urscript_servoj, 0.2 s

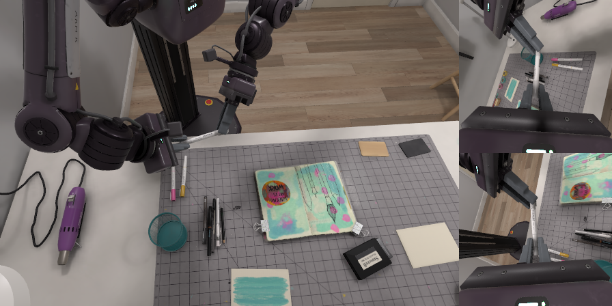R joints 147 14 131 109 71 50 -54, 386 -340 216, 0 62 -78, 82 -45 -36, 10. L joints 99 8 -96 101 -36 -7 -129, 428 -246 214, 19 -74 -65, -68 38 -63, 12. Torso joints 634. Camera 656 -494 718, -30 36 -88, 76 65 1
servoj([2.5721, 0.2498, 2.2903, 1.8949, 1.2450, 0.8741, -0.9429]) # right
rq_move(231) # right
servoj([1.7285, 0.1463, -1.6750, 1.7554, -0.6325, -0.1264, -2.2550]) # left
rq_move(227) # left
set_torso([0.634])

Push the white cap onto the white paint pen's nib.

servoj([2.5731, 0.2536, 2.2880, 1.8921, 1.2463, 0.8781, -0.9418]) # right
rq_move(255) # right
servoj([1.7277, 0.1520, -1.6752, 1.7584, -0.6303, -0.1265, -2.2570]) # left
rq_move(162) # left
